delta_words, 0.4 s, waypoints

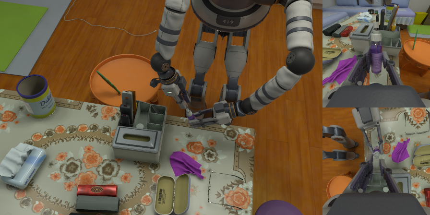R 84 984 783, 37 93 0, -23 10 -97, 17. L 133 1097 782, -93 36 -2, -2 0 100, 28. Camera 1654, 0 79 61, 100 0 0

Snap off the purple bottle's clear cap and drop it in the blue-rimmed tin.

R left 155 up 16 away 38 tipnear 1 ccw 6 tipleft 13 close 17 L right 0 close 28
